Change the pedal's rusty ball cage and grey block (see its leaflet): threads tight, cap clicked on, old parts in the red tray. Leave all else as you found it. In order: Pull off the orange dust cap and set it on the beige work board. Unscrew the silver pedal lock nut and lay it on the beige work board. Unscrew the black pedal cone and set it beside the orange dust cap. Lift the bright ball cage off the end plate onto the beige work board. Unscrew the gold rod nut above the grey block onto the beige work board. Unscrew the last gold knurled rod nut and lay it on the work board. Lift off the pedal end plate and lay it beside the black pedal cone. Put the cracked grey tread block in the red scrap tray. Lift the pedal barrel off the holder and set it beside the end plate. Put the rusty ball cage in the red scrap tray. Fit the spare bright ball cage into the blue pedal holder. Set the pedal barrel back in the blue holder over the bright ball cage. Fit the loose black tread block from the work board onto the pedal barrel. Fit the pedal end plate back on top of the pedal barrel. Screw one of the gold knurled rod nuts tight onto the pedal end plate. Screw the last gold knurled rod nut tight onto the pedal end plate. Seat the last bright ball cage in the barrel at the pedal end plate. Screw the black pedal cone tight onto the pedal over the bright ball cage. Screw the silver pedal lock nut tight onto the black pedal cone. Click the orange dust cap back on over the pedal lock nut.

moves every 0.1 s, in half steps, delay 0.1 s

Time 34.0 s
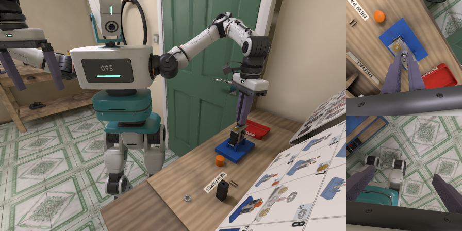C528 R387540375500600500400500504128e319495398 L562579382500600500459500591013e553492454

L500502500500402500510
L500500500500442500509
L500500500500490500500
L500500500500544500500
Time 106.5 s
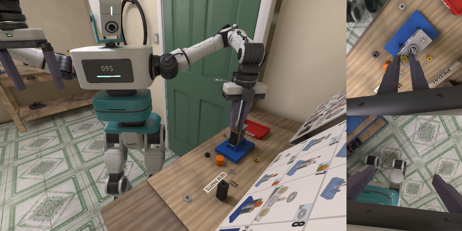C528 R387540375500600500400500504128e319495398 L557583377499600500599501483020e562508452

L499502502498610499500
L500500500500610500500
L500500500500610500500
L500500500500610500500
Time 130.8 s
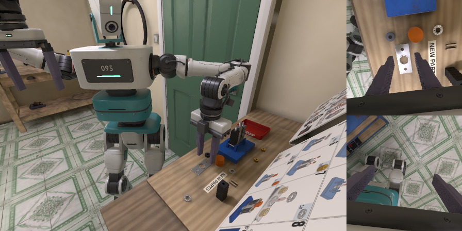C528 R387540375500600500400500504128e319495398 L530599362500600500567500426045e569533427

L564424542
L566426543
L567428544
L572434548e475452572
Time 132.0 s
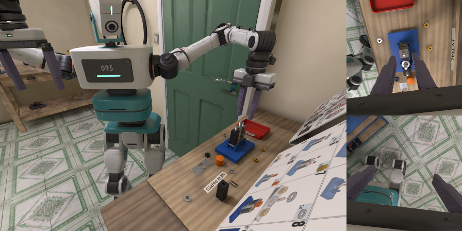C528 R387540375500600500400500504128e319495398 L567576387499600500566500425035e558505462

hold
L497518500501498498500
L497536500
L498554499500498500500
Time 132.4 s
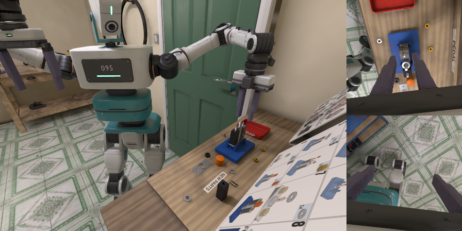C528 R387540375500600500400500504128e319495398 L567580387500600500566500425035e558505461

L500564500
L500552500
L498532499
L498516499
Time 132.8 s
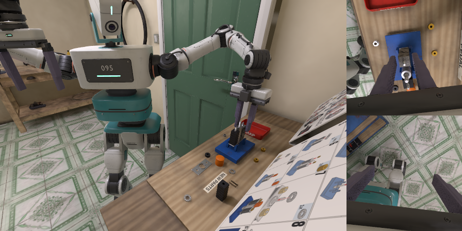C528 R387540375500600500400500504128e319495398 L567590387500600500567500425035e559507460

hold
hold
L500498500500500500465
hold
L500500500
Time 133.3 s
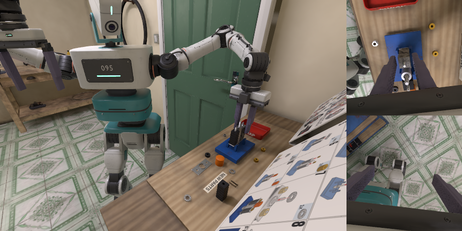C528 R387540375500600500400500504128e319495398 L567591387500600500567500426035e559507460

hold
hold
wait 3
L500472500
L500442500
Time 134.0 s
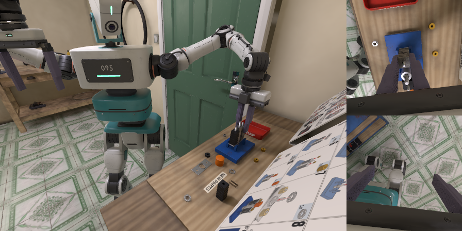C528 R387540375500600500400500504128e319495398 L567591387500600500567500425022e559506460

L500414500
L500402500
L502414504
L505438509
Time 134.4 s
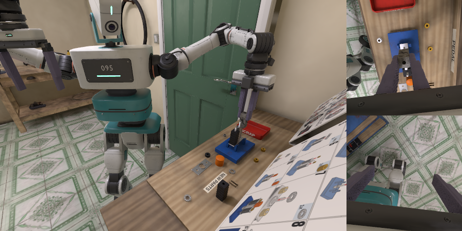C528 R387540375500600500400500504128e319495398 L567572387500600500567500426022e557504462

L517470529
L534500553
L546526571
L549544579
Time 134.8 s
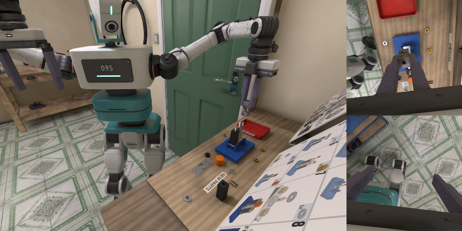C528 R387540375500600500400500504128e319495398 L572567395500600500567500426022e553504470

L548554580
L548558580
L548560577
L544562572
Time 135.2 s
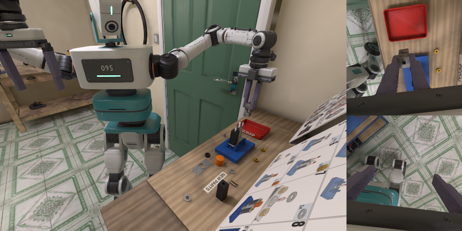C528 R387540375500600500400500504128e319495398 L582579413499600500567500426022e548508480

L532560552
L519552531
L508530512
hold
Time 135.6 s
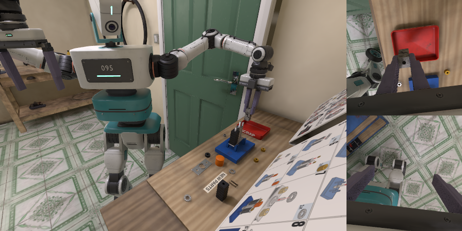C528 R387540375500600500400500504128e319495398 L589592423500600500567500426022e546511483

hold
hold
L500524500
L500548500
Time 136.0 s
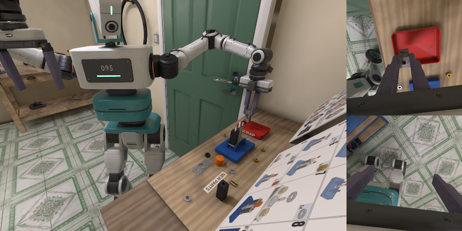C528 R387540375500600500400500504128e319495398 L589592423500600500567500426022e547511483

L500550500
L500538500500500500513
L500520500
L500506500
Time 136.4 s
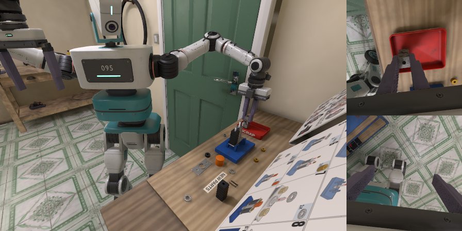C528 R387540375500600500400500504128e319495398 L589602423500600500567500425022e549513482

hold
hold
hold
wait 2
L500476500
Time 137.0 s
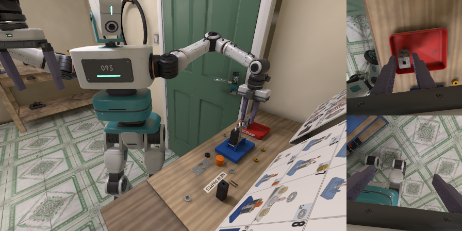C528 R387540375500600500400500504128e319495398 L589602423500600500567500425035e548513482

L498452499
L492442488
L481444472
L468448451
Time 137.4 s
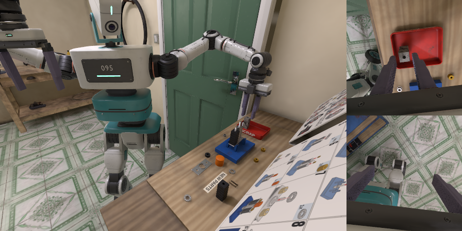C528 R387540375500600500400500504128e319495398 L587592421500600500567500425035e547510482

L455452432
L449456423
L447460419
L446462420
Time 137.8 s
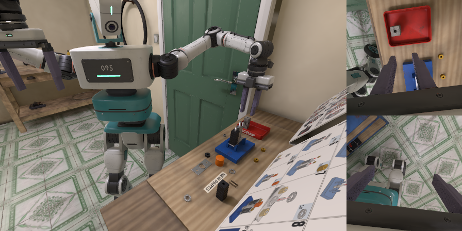C528 R387540375500600500400500504128e319495398 L578582406500600501567500426035e552507474

L446464420499502502500
L448470422
L451480424
L463498444
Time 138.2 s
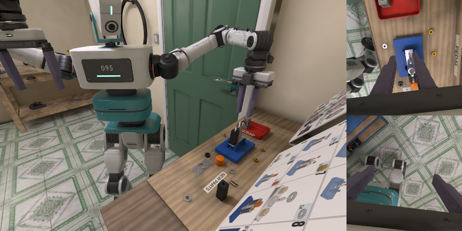C528 R387540375500600500400500504128e319495398 L566575389500600500566500425035e559507461

L478512467
L490510484
hold
hold
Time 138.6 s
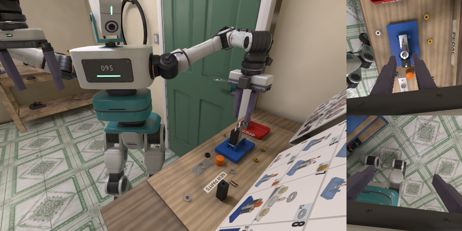C528 R387540375500600500400500504128e319495398 L562576382500600500566500425035e561509457

hold
L500518500
L500538500
L500556500500498500500
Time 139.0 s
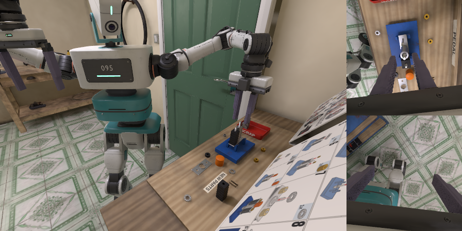C528 R387540375500600500400500504128e319495398 L562580382500600500566500425035e561509457

L500564500
L500554500
L500534500
L500516500
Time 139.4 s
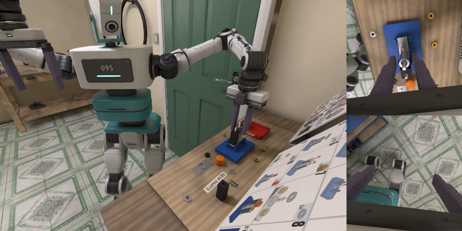C528 R387540375500600500400500504128e319495398 L562591382499600500567501426035e562510456

hold
hold
L500500500501500498465
hold
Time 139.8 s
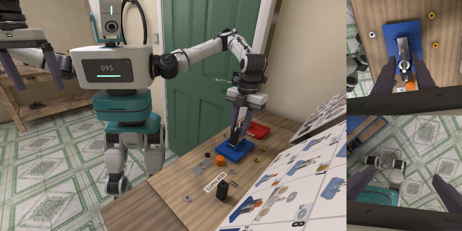C528 R387540375500600500400500504128e319495398 L562592382500600500567500426035e562510456

hold
hold
hold
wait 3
L500472500
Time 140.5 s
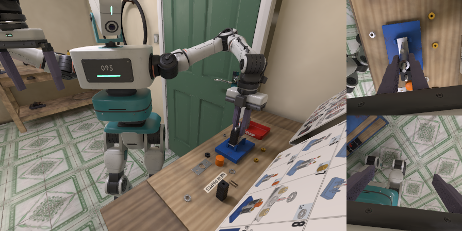C528 R387540375500600500400500504128e319495398 L562592382500600501567500426020e562510456

L500440500
L500412500
L500402500
L498410499
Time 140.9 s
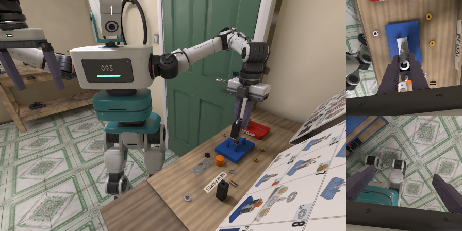C528 R387540375500600500400500504128e319495398 L562578382500600501567500426020e561508457

L491432498
L468460489
L440480479
L417496472
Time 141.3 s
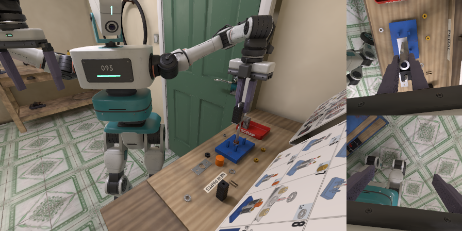C528 R387540375500600500400500504128e319495398 L557565381501600501567500426020e562508453

L404508466
L401524466
L409538470
L423550474
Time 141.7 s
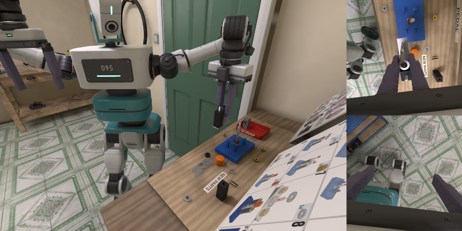C528 R387540375500600500400500504128e319495398 L537568374501600501567500426020e566514439

L438558478e512538450
L447560480e503514458
L451560484499500502500e492478465
L453562482e484444466
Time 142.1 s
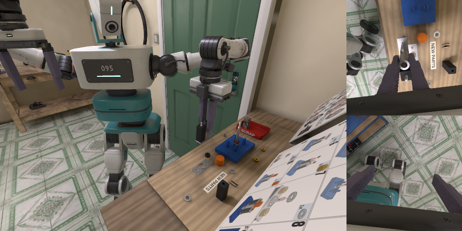C528 R387540375500600500400500504128e319495398 L523581369500600501567500426020e567517429

L455570482e478442454
L459582484e477460443
L472574490
L488552496499502502514
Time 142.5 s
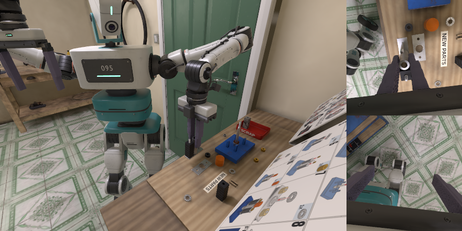C528 R387540375500600500400500504128e319495398 L514598366501600501567500426020e562508418

L500526497
L501510498
hold
hold
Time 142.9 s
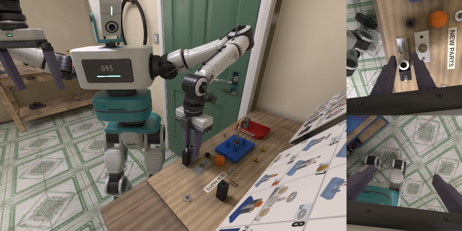C528 R387540375500600500400500504128e319495398 L513603366500600500566500425034e562508416

hold
L502470501
L502442501
L506432502
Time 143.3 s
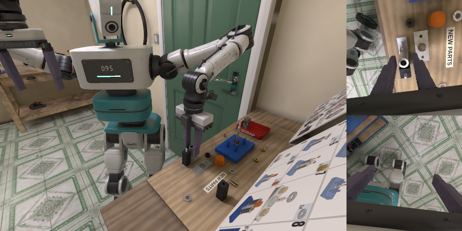C528 R387540375500600500400500504128e319495398 L514597366500600500566500425034e562507419

L515436504500500500496
L530452511e518540535
L541468516
L546476517501500498500e517544539
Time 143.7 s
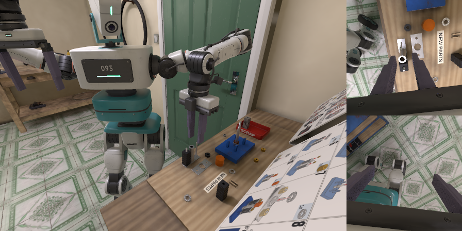C528 R387540375500600500400500504128e319495398 L519586368499600500566500425030e566516427

L553476517e499488548
L569474525e484446567
L584470530e481448580
L594470533e480462579
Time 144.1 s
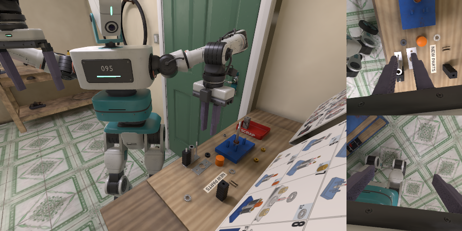C528 R387540375500600500400500504128e319495398 L534580372500600500566500425030e564509441

L599470534
L600474535501502498500
L598480535
L575496528
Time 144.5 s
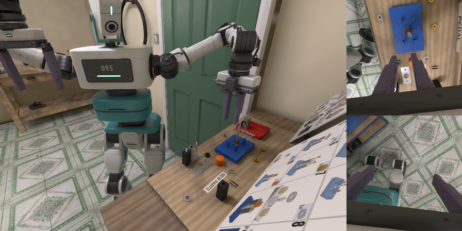C528 R387540375500600500400500504128e319495398 L555574380499600500566500425030e560504455

L549510516
L523510506
hold
hold
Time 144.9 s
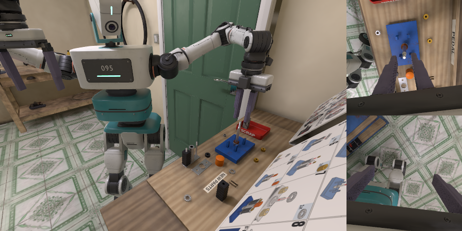C528 R387540375500600500400500504128e319495398 L562576382500600500566500425030e559504457

hold
L500520500
L500544500
L500566497
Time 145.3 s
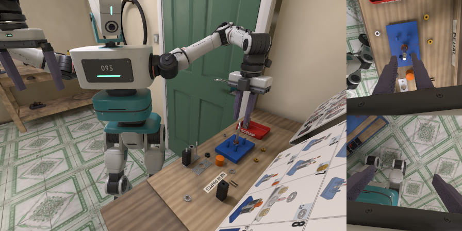C528 R387540375500600500400500504128e319495398 L562580382500600500566500425030e559505457

L500580497
L500584500
L500578500
L500560500
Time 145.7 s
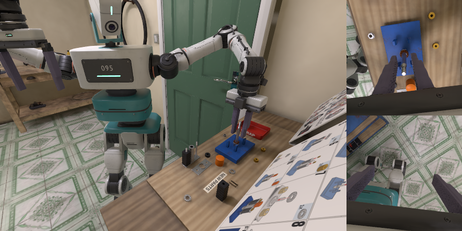C528 R387540375500600500400500504128e319495398 L562598382500600500566500425030e561507453

L500538500
L500518500
hold
hold
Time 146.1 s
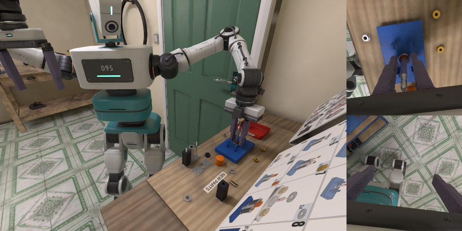C528 R387540375500600500400500504128e319495398 L562603382500600500566500425030e562508452

L500498500500500500470
hold
L500500500
hold
hold
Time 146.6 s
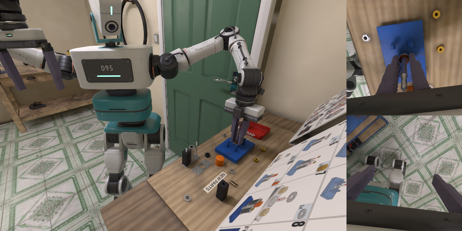C528 R387540375500600500400500504128e319495398 L562603382500600500566500425021e562508452

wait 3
L500476500
L500448500
L500422500
L500410500
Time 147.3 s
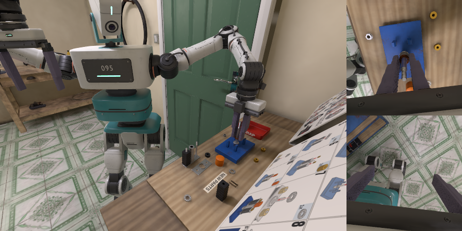C528 R387540375500600500400500504128e319495398 L562593382501600500566500425021e561506455

L500410500
L502420501502504501500
L511446509502518501500
L523472519500534500500
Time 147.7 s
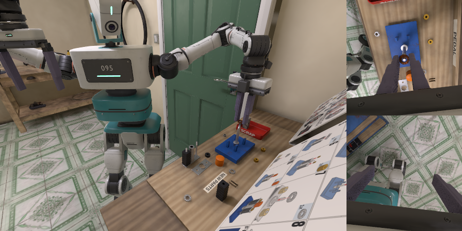C528 R387540375500600500400500504128e319495398 L563576383500600500561500421021e559504458

L547498538500542500500
L565514553500542500500
L572524561500542500500
L573530562500544500500
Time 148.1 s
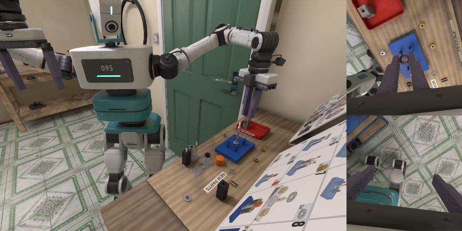C528 R387540375500600500400500504128e319495398 L575578393499600500534500406021e556506466

L575534560501544498500
L573536559500544497500
L571540558500544497500
L566542556501542498500
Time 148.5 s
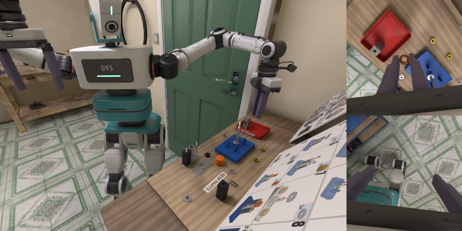C528 R387540375500600500400500504128e319495398 L591586406500600500501500400021e555510472

L545544539501540498500
L526540521501538498500
L512524507501524498500
hold
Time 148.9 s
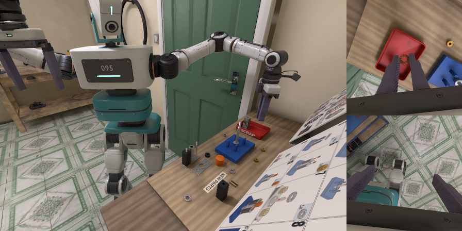C528 R387540375500600500400500504128e319495398 L598594412500600500476500403021e555513472

hold
hold
L498522499
L498546499
